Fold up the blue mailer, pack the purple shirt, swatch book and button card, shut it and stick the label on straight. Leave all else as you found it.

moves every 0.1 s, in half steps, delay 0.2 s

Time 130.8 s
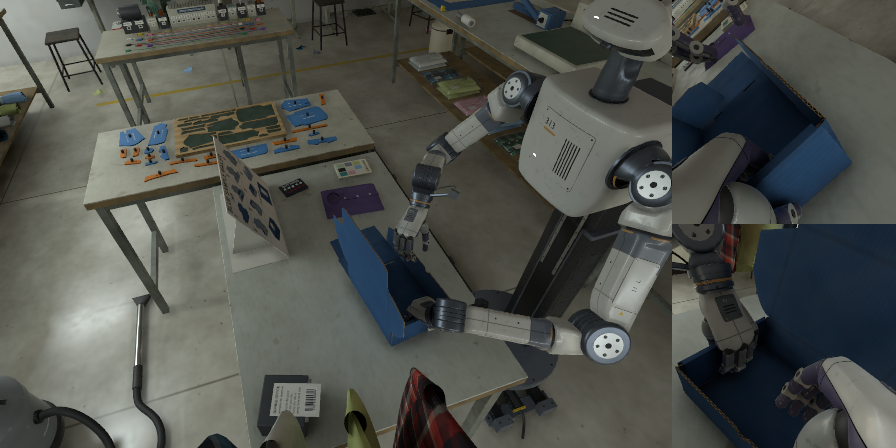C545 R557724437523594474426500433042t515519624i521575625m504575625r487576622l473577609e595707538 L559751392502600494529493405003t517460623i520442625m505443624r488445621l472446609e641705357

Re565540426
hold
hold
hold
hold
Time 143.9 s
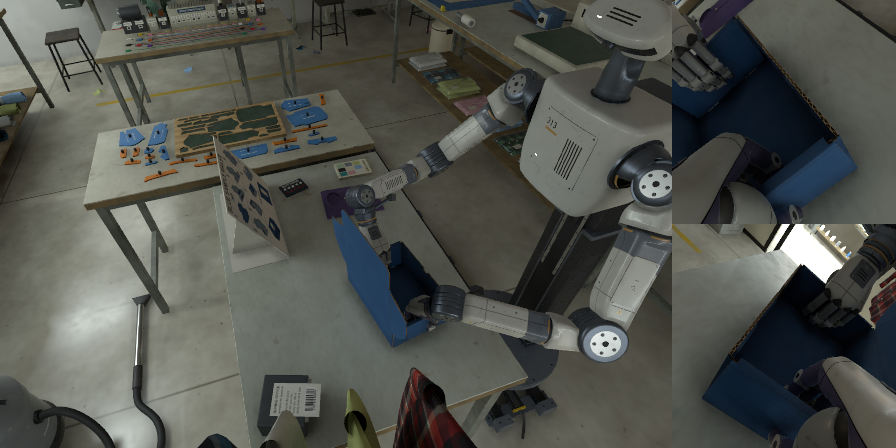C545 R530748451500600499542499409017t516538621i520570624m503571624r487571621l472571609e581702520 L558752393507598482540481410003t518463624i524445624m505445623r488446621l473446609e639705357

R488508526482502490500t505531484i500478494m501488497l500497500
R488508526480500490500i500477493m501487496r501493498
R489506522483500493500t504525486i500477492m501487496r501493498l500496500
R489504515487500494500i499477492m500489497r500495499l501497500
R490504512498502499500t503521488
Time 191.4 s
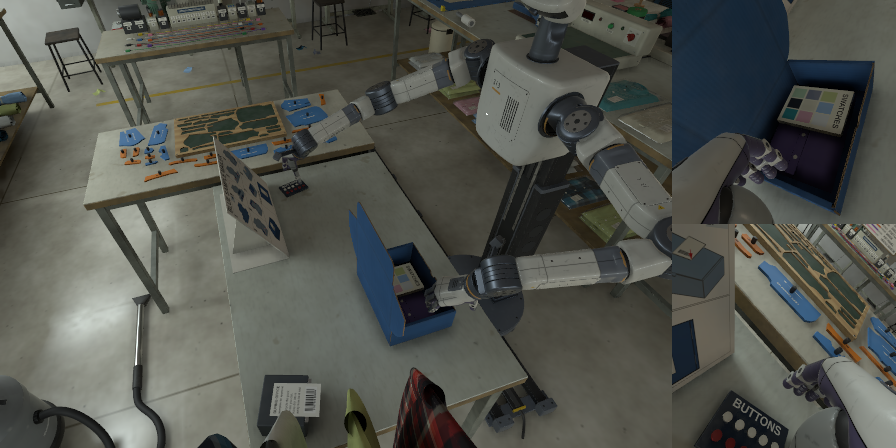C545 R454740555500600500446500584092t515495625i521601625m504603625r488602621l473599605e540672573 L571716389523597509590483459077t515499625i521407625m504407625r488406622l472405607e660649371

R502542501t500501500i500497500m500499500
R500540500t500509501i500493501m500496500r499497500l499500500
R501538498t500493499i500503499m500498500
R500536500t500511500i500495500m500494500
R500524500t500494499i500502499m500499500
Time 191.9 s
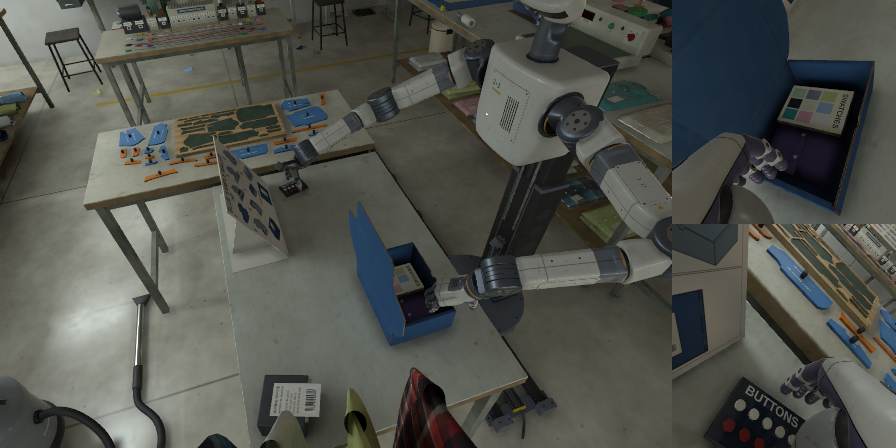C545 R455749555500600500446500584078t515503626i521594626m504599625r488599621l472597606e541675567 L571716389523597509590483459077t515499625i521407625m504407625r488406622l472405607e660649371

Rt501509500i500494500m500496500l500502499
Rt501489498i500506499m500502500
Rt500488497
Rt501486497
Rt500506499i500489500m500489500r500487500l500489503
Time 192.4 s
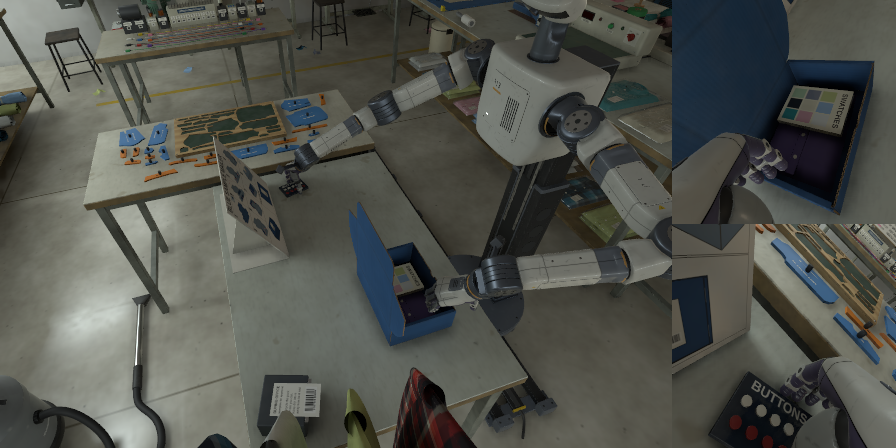C545 R455753555500600500446500584075t515504626i521593626m504595625r487597621l473596606e541676563 L571716389523597509590483459077t515499625i521407625m504407625r488406622l472405607e660649371

Rt500512500m500488500l500489503
Rt500513500i500489500r500489500l500494502
Rt500505500m500495500l499500499
Rt500506500i500498500m500499500r501499500l499500498
Rt500518500i500492500m500497500r501498500
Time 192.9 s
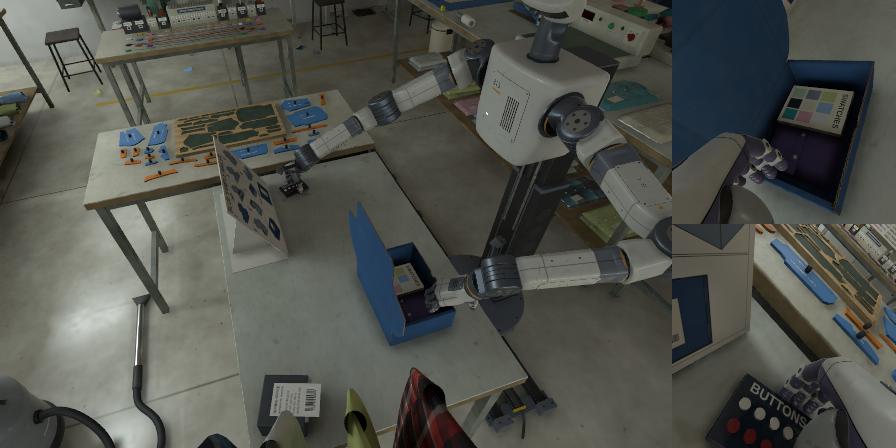C545 R455753555500600501446499584067t515504624i521586625m504586625r487585621l474584611e541676563 L571716389523597509590483459077t515499625i521407625m504407625r488406622l472405607e660649371

Rt501529498i500486499m500494500r501496500 L500500500
Rt501530497i500485499m500492499r500496500
Rt501531496i500483498m500490499l500499500
Rt501530496r500495500
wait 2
R502472501 L496498499498492506500
R502440501e493480556 L494496498496486511500t500501500m500499500
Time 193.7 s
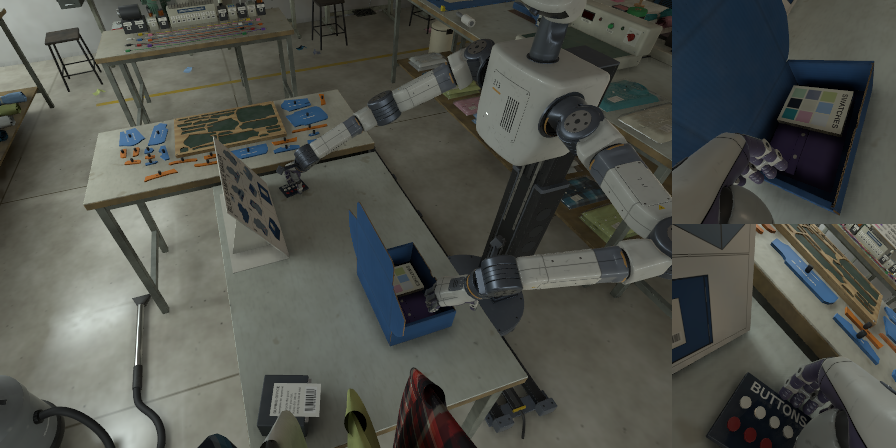C545 R455753555500600500446500584064t515506625i521585625m504586625r487586621l473582609e541676563 L571716389523597509590483459077t515499625i521407625m504407625r488406622l472405607e660649371

R499414502 L494494498496482513500
R505414497500498500500 L496494499495480515500
R517428484500490500500 L497496497496480513500
R533444466500482500500 L494498498498480514500i500499500r500499500l500499500
R553466449499472498500 L494496498498482514500
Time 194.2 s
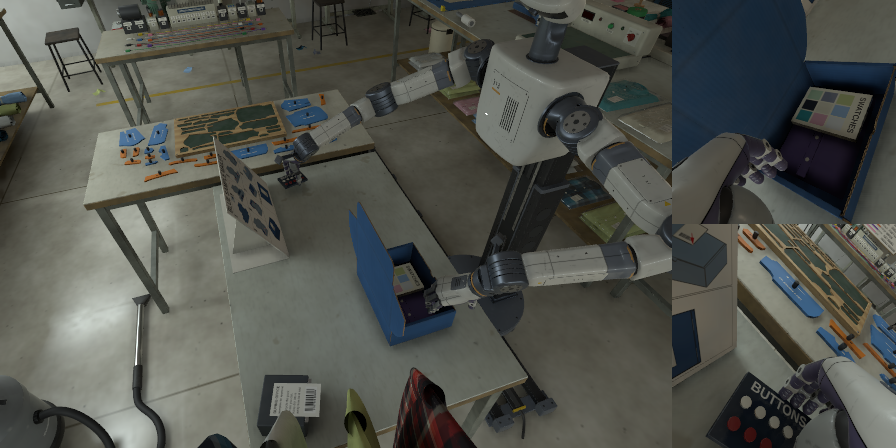C545 R455740555500600500446499584064t516506625i521585625m504586625r487585622l473582609e540672574 L569715388514599509595489470079t515500625i521407625m504406625r488406622l472405607e664646371

R567480437499466498500 L494496498495482515500
R578488430501460498500e516504545 L497496497493480515500
R579490426500460500500e512502535 L494496498495480515500t500501500m500499500
R579492426500460500500e511502526 L495496496496480513500
R577492425499460498500e509504519 L494498498496482513500
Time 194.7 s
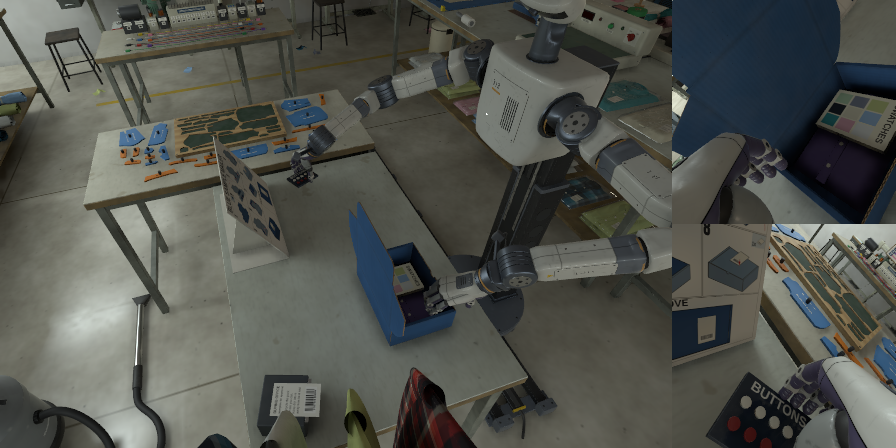C545 R466732545500600500430500572064t516506625i521585625m504586625r487585622l473582609e543672586 L568715388502600507599499484079t515500625i521406625m504406625r488405622l473406607e668641372

R577490427499460498500 L494496498496482513500
R577490425499460498500 L494496498495482515500i500499500
R580488424500458500500 L494494500497480516500
R577490425500460500500 L494496500498480514500
R579490428500460500500e499502491 L494498498496480513500
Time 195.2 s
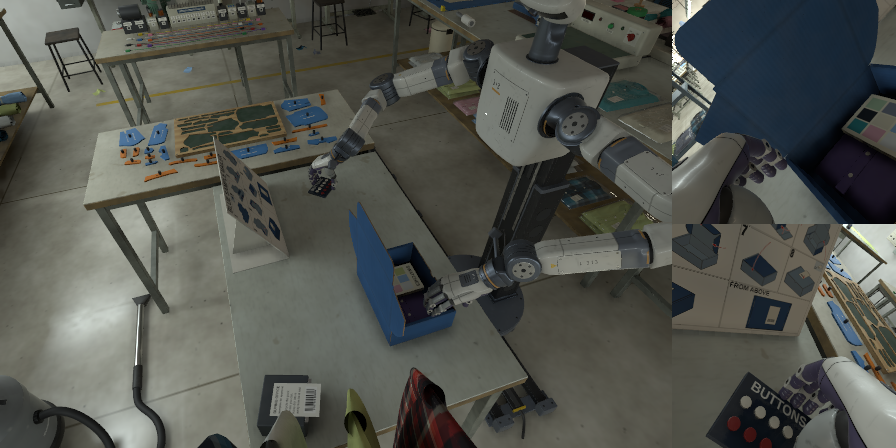C545 R487729525500600500409500541064t516506625i521585625m504586625r487585622l473582609e545673591 L566713387488599502599512501081t515501625i521406625m504405625r488405622l473406607e671639372

R577490425498460499500t499530496m501491499e496500486 L494498498496482513500t500501500m500499500r500499500l500498499
R577488427500460500500e493500481 L494496498495482515500
R577490425501460498500 L494496498495480515500
R579490426501460498500 L494496498495480515500
R577490427499460498500 L492496498496480513500i500499500r500499500l499497499
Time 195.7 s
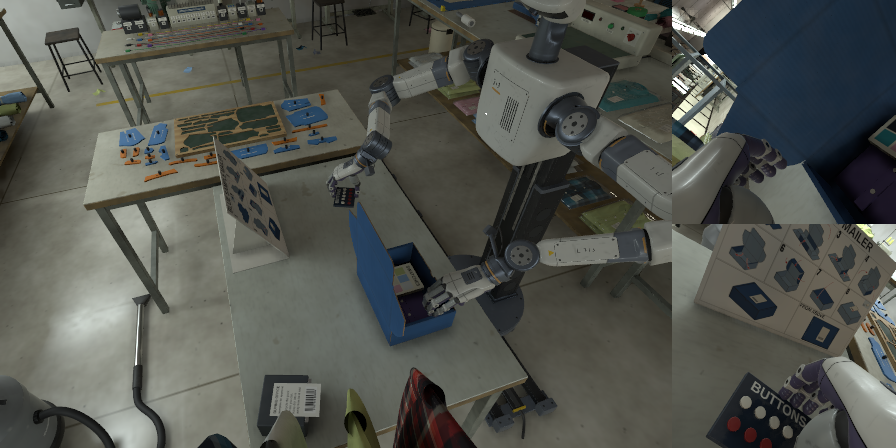C545 R504727509499600500401499512064t515506625i521585625m504586625r487585622l473582609e545674588 L564713387478597497596523515082t515502625i521405625m504405625r488405622l473406607e672638372

R577490427498460499500e492504464 L492496500496482513500
R571490432500462500500e491502462 L494498500496482513500
R548492454500474500500e494500473 L496498501497488510500
R521496479
hold
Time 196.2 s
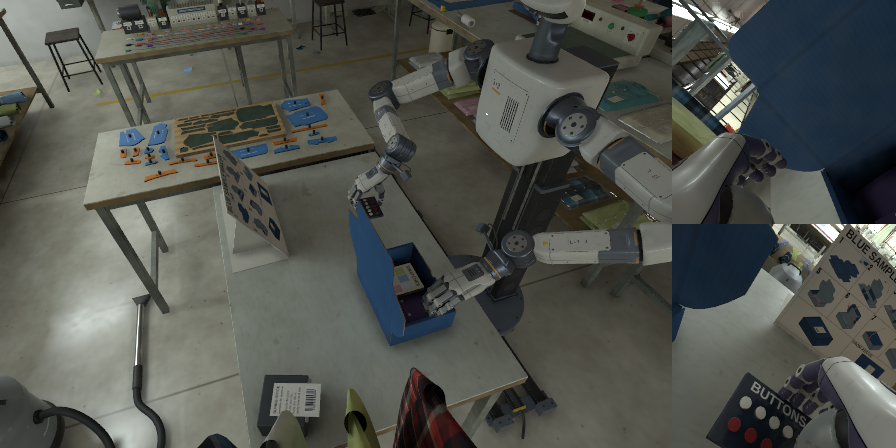C545 R525724490500600500403500475064t515506625i521585625m504586625r487586622l473582609e543676580 L562711386466593488588536530083t515502625i521404625m504405625r488404622l472403606e670640372

hold
hold
B500503500
B500512500
Rt501530496 B500526500
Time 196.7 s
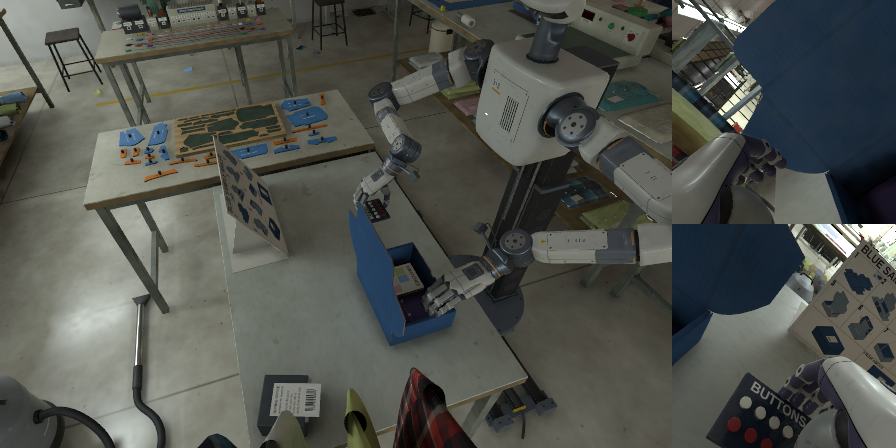C545 R528723487500600500405500470064t515506625i521585625m504586625r487586622l473582609e543676578 L561711386465593487587538532083t515502625i521404625m504405625r488404622l472403606e670641372

L502502494502500501500 B500540500
B501551500
B501560499
B500564499
B500565499
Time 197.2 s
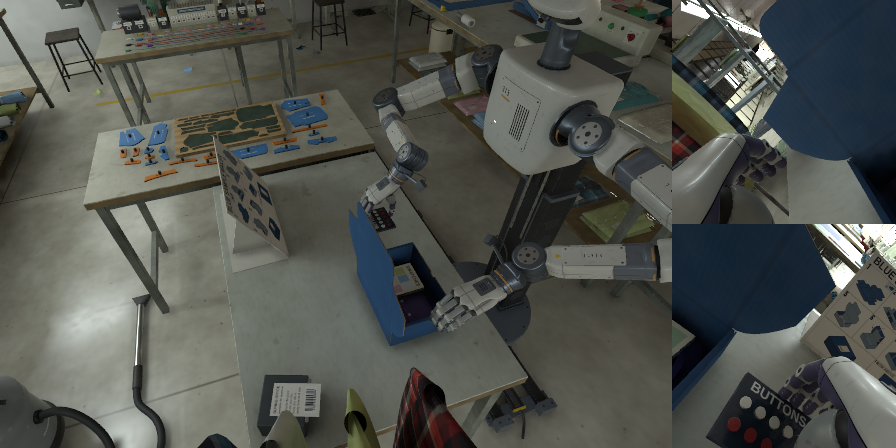C545 R532723473500600500405500470064t515506625i521585625m504586625r487586622l473582609e547676564 L566711372465593487587538532083t515502625i521404625m504405625r488404622l472403606e674641358

B500561500
B500557500
B500548500
B500537499
B500523500
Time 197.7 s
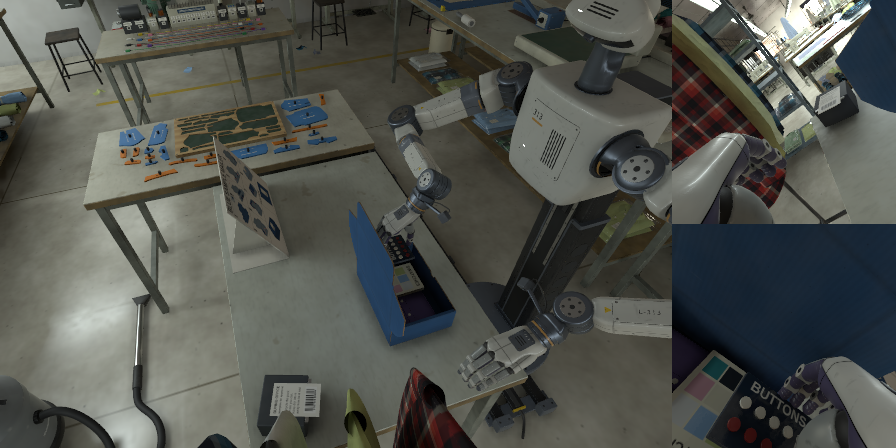C545 R541723444500600500405500470064t515506625i521585625m504586625r487586622l473582609e557676533 L574711343465593487587538532083t515502625i521404625m504405625r488404622l472403606e684641326

hold
hold
hold
hold
hold
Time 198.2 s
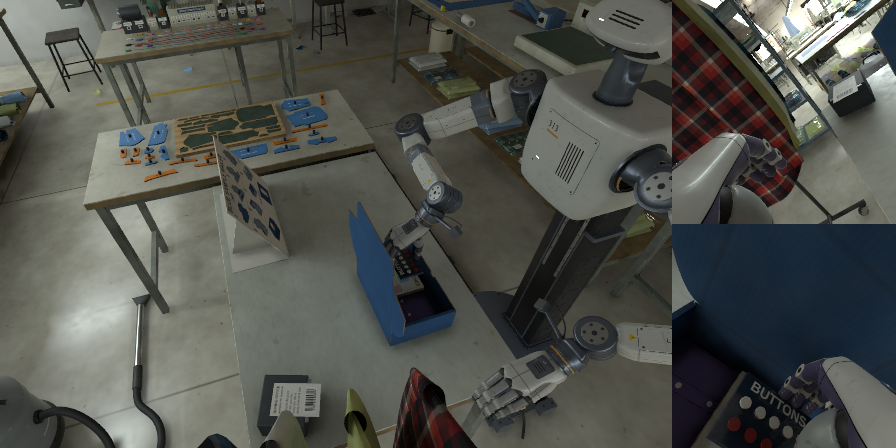C545 R545723431500600500405500470064t515506625i521585625m504586625r487586622l473582609e560676522 L578711330465593487587538532083t515502625i521404625m504405625r488404622l472403606e687641316

hold
hold
hold
Rt502530496i499483499 L499500502
hold
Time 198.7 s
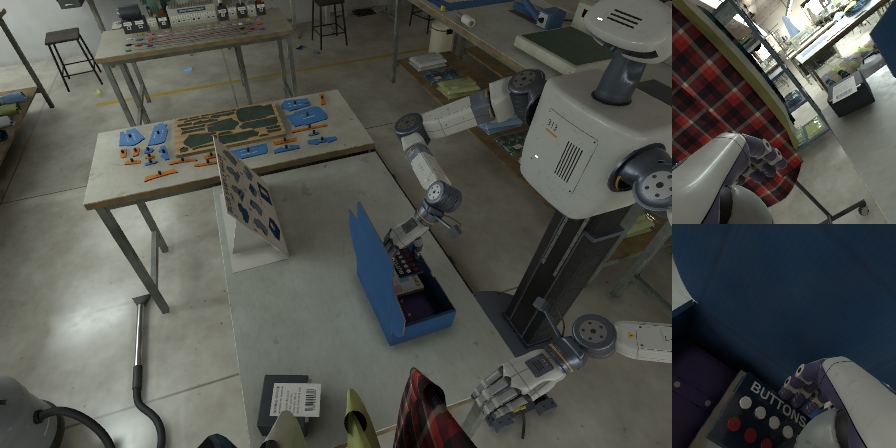C545 R545723431500600500405500470064t515506625i521585625m504586625r487586622l473582609e560676522 L578711330465593487587538532083t515502625i521404625m504405625r488404622l472403606e687641316

hold
R486522490
R474546482
R474568482
R485570489
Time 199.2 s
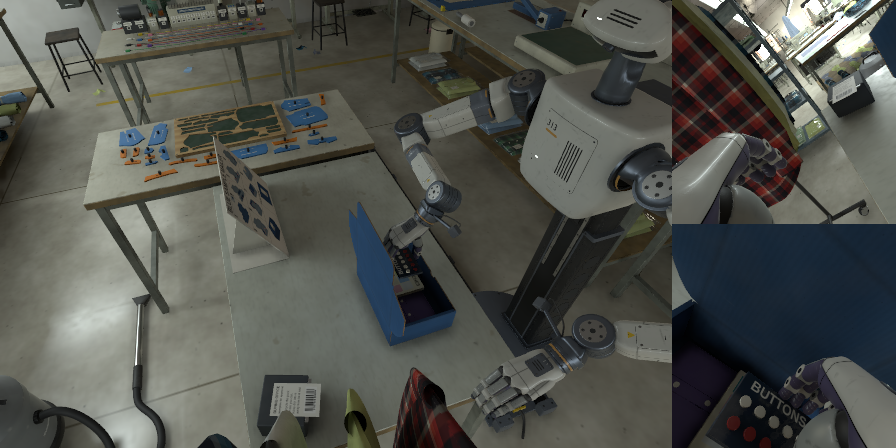C545 R545724431500600500405500470064t516506625i521585625m504586625r487585622l473582609e560677522 L578711330465593487587538532083t515502625i521404625m504405625r488404622l472403606e687641316

R495568496e512522493
R501556498
R500536500
hold
Rt499530496
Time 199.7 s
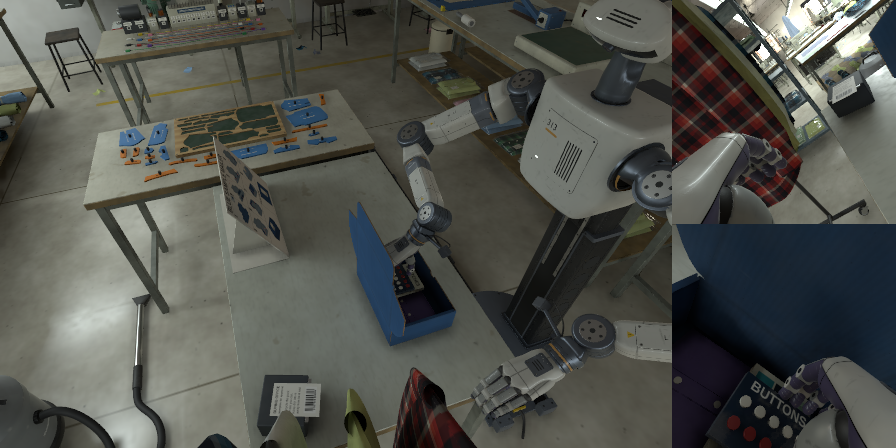C545 R541740428500600500405500470064t516506625i521585625m504586625r487585622l473582609e563682519 L578711330465593487587538532083t515502625i521404625m504405625r488404622l472403606e687641316

hold
hold
Rt500515500i500491500m500495500r500498500
Rt501500500i500500501m500499500r500499500
Rt501498500i500502500m500502500r500502500l500502500
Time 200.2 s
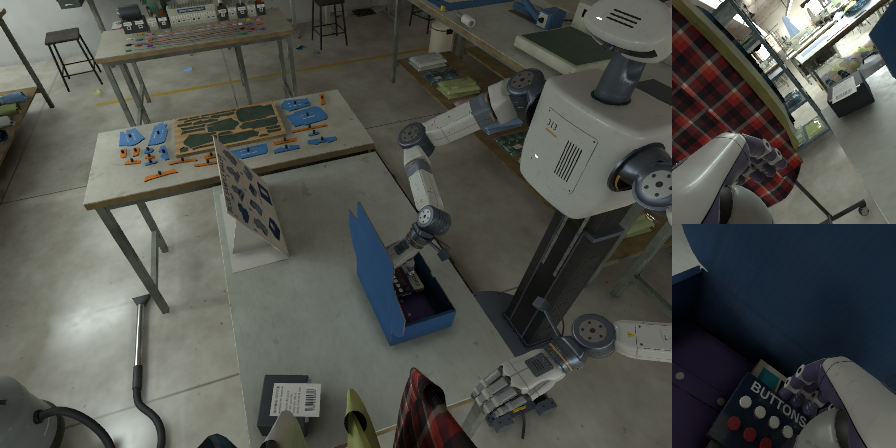C545 R541742428500600500405500470064t516506625i521585625m504586625r487585622l473582609e564683519 L578711330465593487587538532083t515502625i521404625m504405625r488404622l472403606e687641316

Rt500497500i500504500m500504500r500505500l500504500
Rt499491500i500511499m500511500r500513500l500511499
Rr500510500l500511498
Rt499495500i500506500
Rt499500500i500501500l500505498
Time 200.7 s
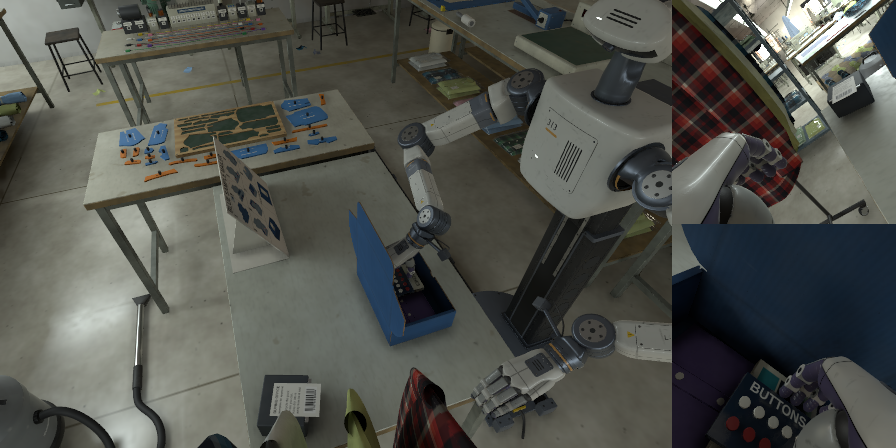C545 R541742428500600500405500470075t516501625i521591626m504591625r487591622l473588609e564683519 L578711330465593487587538532083t515502625i521404625m504405625r488404622l472403606e687641316

hold
Rl499502499
hold
hold
R500466500 L487492529498504508500
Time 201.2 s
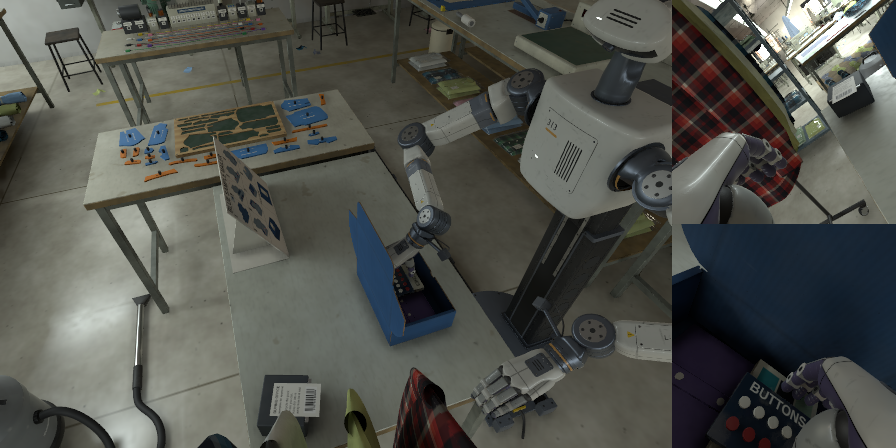C545 R541742428500600500405500470086t515496625i521597625m504597625r487597622l473597606e564683519 L578711330465593487587538532083t515502625i521404625m504405625r488404622l472403606e687641316

R500432500 L476484560497508516500
R499416502500496500500t500504501i500497501m500499500 L467480580496510520500
R502430509500490500500t500502500i500499500m500498500r500499500e482464518 L468482578496510520500
R505456518500478500500t500507501i500496501l500499501 L465482579496510520500
R506480527500466500500t500501499i500499499m500498500r500497500l500501500 L466482577496510522500
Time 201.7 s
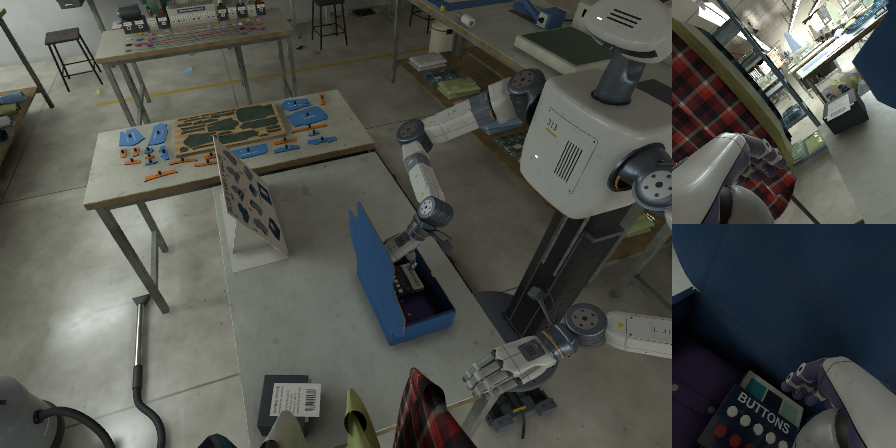C545 R540732428500600500405500470085t515497625i521596626m504597625r487597622l472598606e562680520 L574709339457589487585545528083t515502625i521404625m504405625r488403622l472403606e684645316

R507496533501460498500t500509501i500495501m500497500l500498501 L465482579496510522500
R506500535501458498500t500499499i500499499r500497500l500497501 L467482580494510519500
R506502535500458500500t500508500i500496500m500496500 L467482580496510520500
R509502534500456500500t500498499i500500499m500498500r500497500l500498501 L466482577496510520500e456558514
R509502534500456500500t500507500i500497500m500496500r500498500l500499501 L467482576496510522500
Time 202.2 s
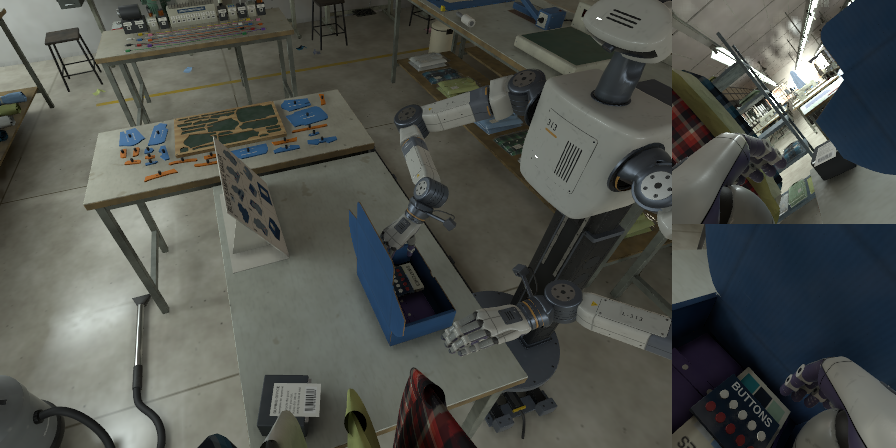C545 R542726434500600500414500449074t515504625i521592626m504594625r487595622l472597606e561673532 L566704356443581488579559520083t515502625i521404625m504405625r488403622l472403606e675659317

R506500535498458499500t500497500i500501500m499500500r500497500l500497501 L467482576494510521500
R506500535498458499500i500499500m500499500e510462549 L467482576496510520500
R506500535501458498500t500497500r500498500l500498501 L464480577496508520500
R507500533500458500500t500506500i500496500m500498500 L463476574496506520500
R507502533500458500500t500501499i500498500m500497500r500498500l500498501 L460472569495500517500e437556542
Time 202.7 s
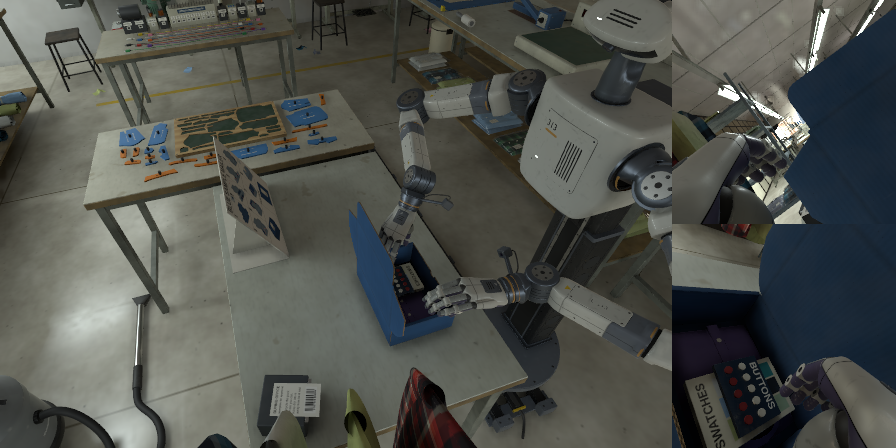C545 R544727443500600500441500419070t515505625i521590626m504590625r487590622l472592608e564665545 L557699377428569490568573510083t515502625i521404625m504405625r488403622l472403606e664674322

R506502535500458500500t500498500i500499500m500499500r500498500 L457466564497496518500e429552548
R506500535501458498500t500508500i500493500m500496500r500497500l500497501 L454462563497492518500e424552556
R506502535501456498500t500499500i500500499m500500499 L452462563497488516500e423552567
R507502533500456500500t500510499i500496500m500497500r500497500l500497500 L452458561497486516500e422544572
R506502535500456500500t500499499i500501500m500498500 L452458561497486516500e423538575
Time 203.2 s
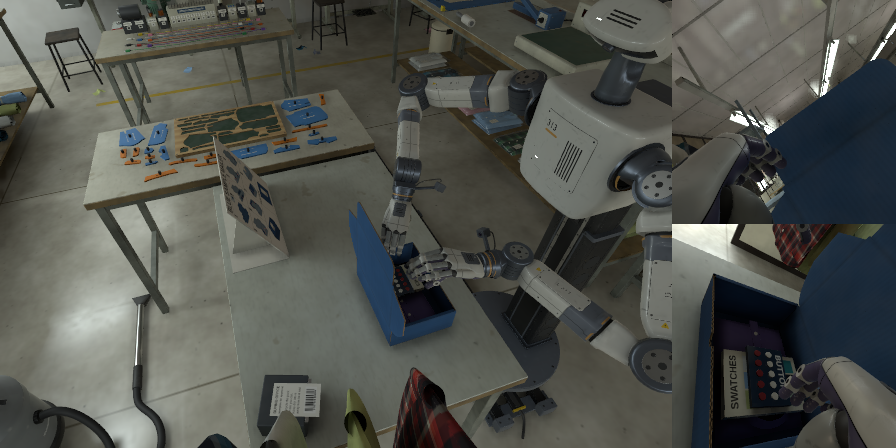C545 R545727451499600500469500405067t515506625i521587625m504588625r487588622l472590609e566657553 L547692392419557489557582508083t515502625i521404625m504405625r488403622l472403606e649688333

R508500536500456500500t500507499i500493500m500497500r500497500l500498499 L452458561497486516500e422530577
R508500536500456500500t500498500i500499500m500498500l500499500 L450458560495486515500
R507500531498460499500 L453460557495488515500
R504502520501474498500i500503500m500499500 L469474539497492510500
R502502509501488498500
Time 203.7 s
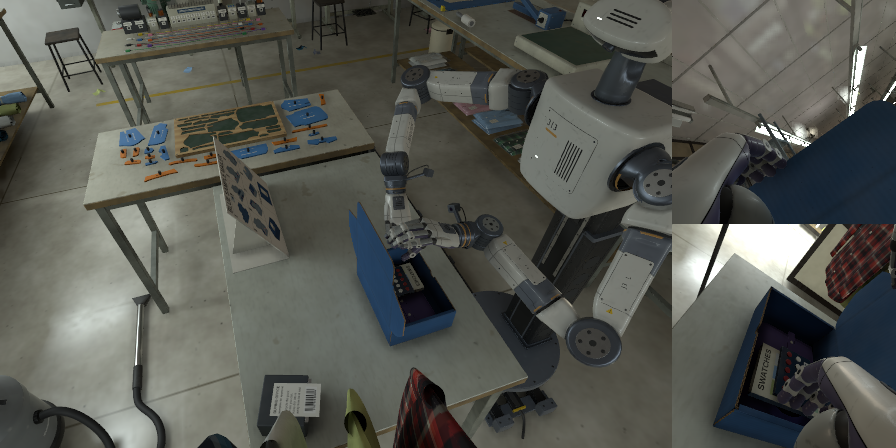C545 R547727460499600500509500400053t515514624i521580625m504584625r487584622l473585609e567653557 L534681408414545477543589511083t515502625i521404625m504405625r488403622l472403606e630697351

L500498500
hold
hold
R500500500
hold
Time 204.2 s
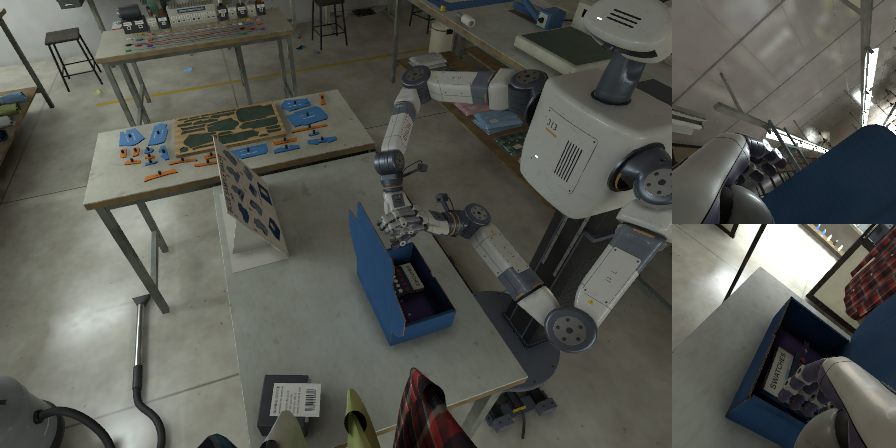C545 R547727462500600500521500402057t515511624i521583625m504583625r487583622l473585609e568654557 L530677412413541473539591512083t515502625i521404625m504405625r488403622l472403606e624698358

L499502502
hold
hold
hold
hold
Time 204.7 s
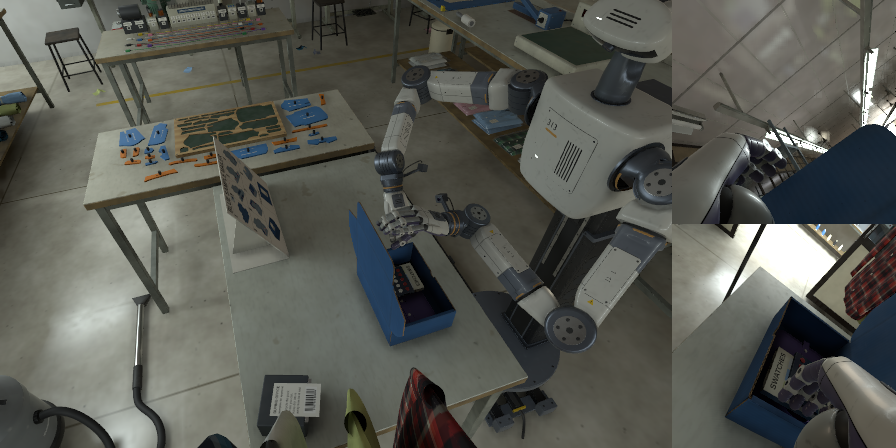C545 R548727462500600500521500402057t515511624i521583625m504583625r487583622l473585609e568654557 L530677413413541473539591512083t515502625i521404625m504405625r488403622l472403606e624698358

Le518524518
Le540548541
L500500500e553564560
Le554560569
Le555556575
Le555550581
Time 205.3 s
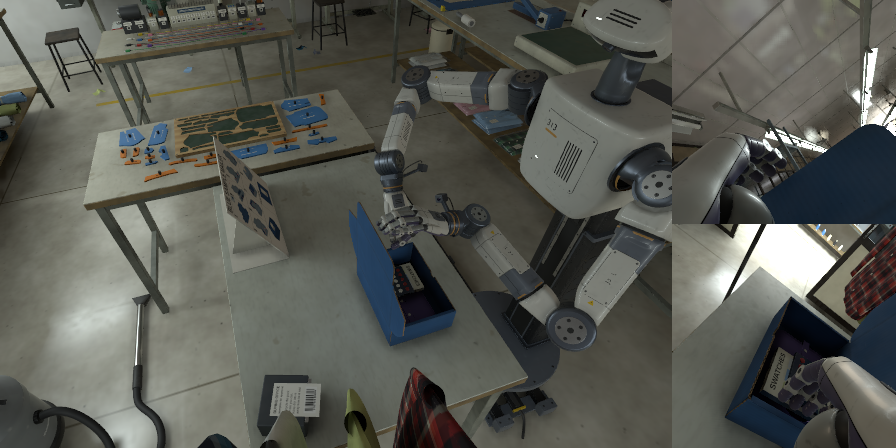C545 R547727462500600500521500402057t515511624i521583625m504583625r487583622l473585609e568653557 L530677413413541473540591512083t515502625i521404625m504405625r488403622l472403606e630705365

L500500500e554544590
Le551538595
Le541526577
hold
L501500498
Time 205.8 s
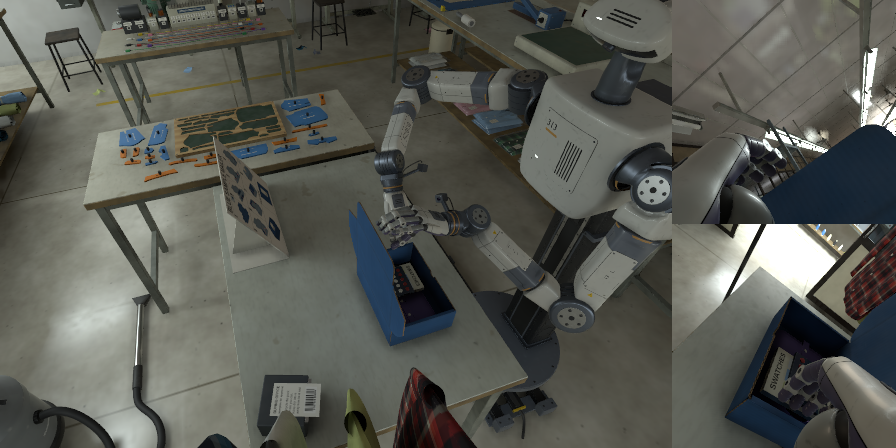C545 R547727462500600500521500402057t515511624i521583625m504583625r487583622l473585609e568653557 L530677413413541473540591512083t515502625i521404625m504405625r488403622l472403606e643717385

hold
hold
hold
L499500502
Re509522505
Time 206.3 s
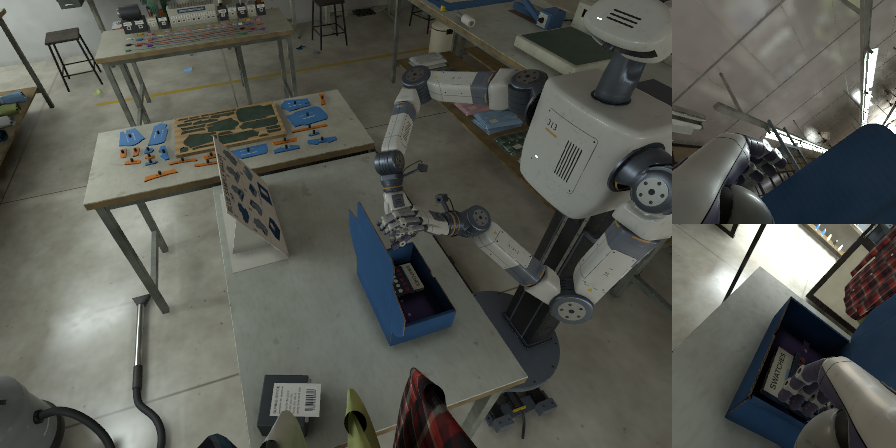C545 R547727462500600500521500402057t515511624i521583625m504583625r487583622l473585609e568654557 L530677412413541473539591512083t515502625i521404625m504405625r488403622l472403606e645719390

Re517540507
Re522554504
Re522550503
Re523550501
Re523552499
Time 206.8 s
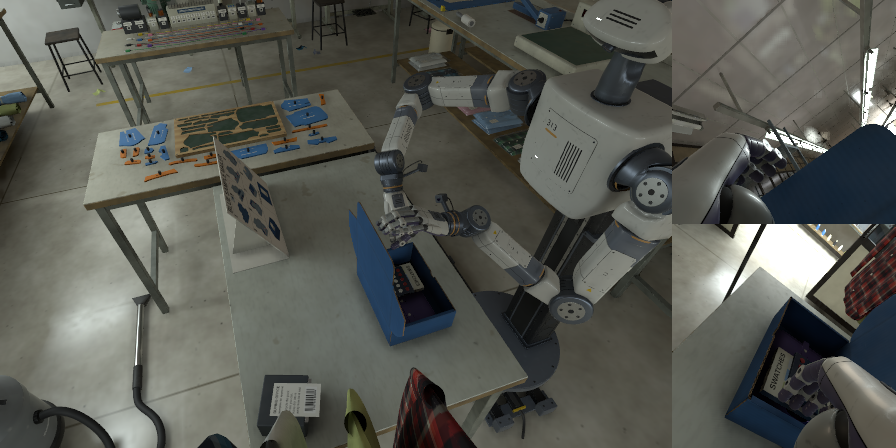C545 R548727462500600500521500402057t515511624i521583625m504583625r487583622l473585609e570660558 L530677413413541473539591512083t515502625i521404625m504405625r488403622l472403606e645719390

Re524554497
Re525554493
Re526554491
Re527558485
Re529560481
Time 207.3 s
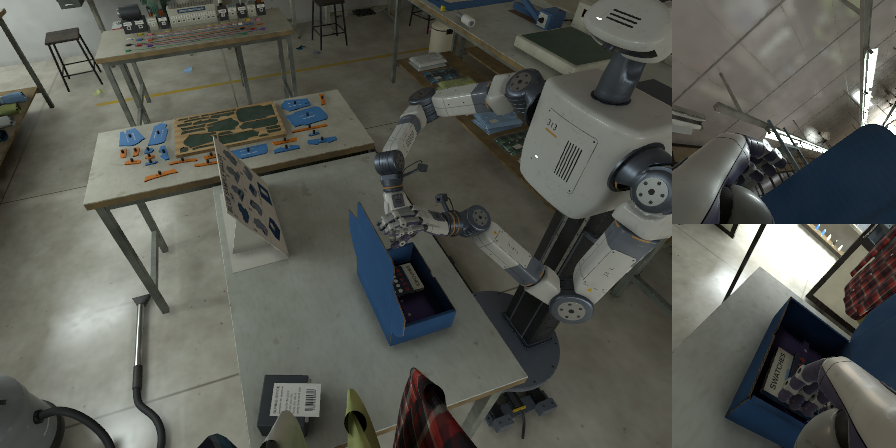C545 R547727462500600500521500402057t515511624i521583625m504583625r487583622l473585609e576672558 L530677413413541473539591512083t515502625i521404625m504405625r488403622l472403606e645719390

Re530560478
Re531560474
Re523546478
hold
hold
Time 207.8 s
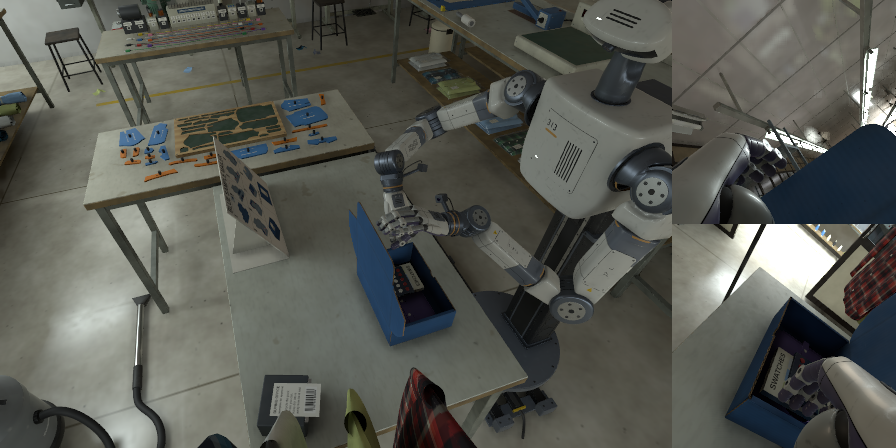C545 R547727462501600500521499402057t515511624i521583625m504583625r487583622l473585609e583687553 L530677413413541473539591512083t515502625i521404625m504405625r488403622l472403606e645719390

R500500500
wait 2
R499516502 L476502495e475490480
R499530502 L453506488e451478456
R501536502500498500500 L444512483500498500500e443472447
R499526502 L456520487e458474454
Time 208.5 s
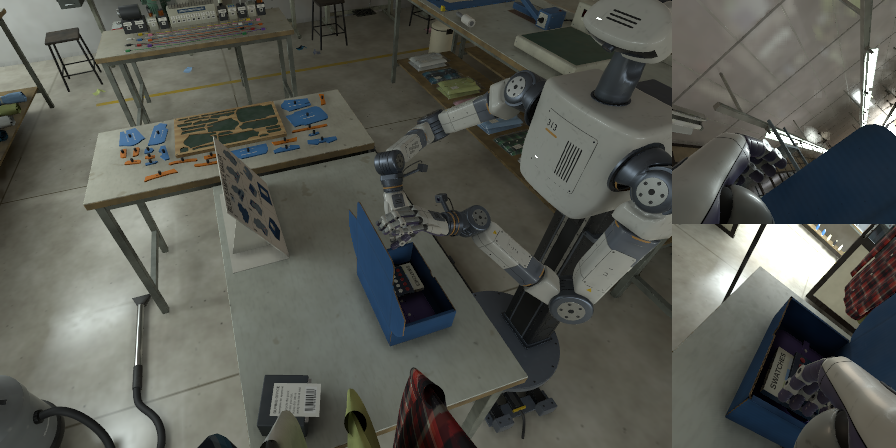C545 R547728463500600500521500402057t515511624i521583625m504583625r487583622l473585609e585690552 L529677412413541473539591512083t515502625i521404625m504405625r488403622l472403606e644718389

L477528493e476482461
R501506502 L492534498499500504500e495492474
Rm500500501 L504530501495500515500
L511520503492500527500t500502500i500498500m500498500r500498500l500498499
L520520508491500531500
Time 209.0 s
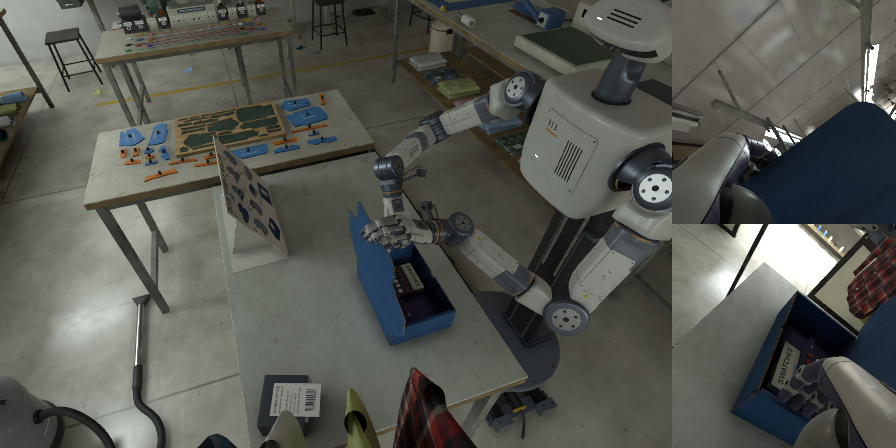C545 R547733463500600499522499402057t515511624i521583625m504583624r487583622l473585609e586691552 L520682410413541472539591512083t515502625i521404625m504405625r488403622l472403606e635713379

Rm500500501 L528524511492500527500t501505499i500497500m500495500r500496500l500499499
L536528513495502517500t501505499
Rm500500501 L538534514498502506500t501507499i500499501m500495500r500495500l499499499
L538540514501500496500
L538546514505500491500t500503499i499503501m500495500r500495500l499499500
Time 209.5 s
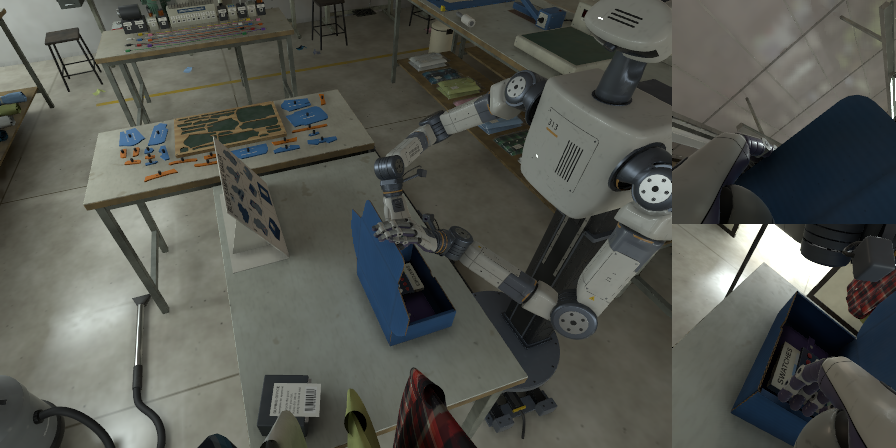C545 R548732463500600499522499402057t515511624i521583625m504583625r487583622l473585609e586691552 L526684412407519470518598506094t515506624i521395624m504400625r487400622l473398603e640714376

Rm501500501 L534552512504500487500i499509503
L530558511505500485500t500501500i499512505m500497500r500497500
L528556513505500485500i500513505
L530550518505500485500i500512504
L530546519506500481500i501510503r500501500
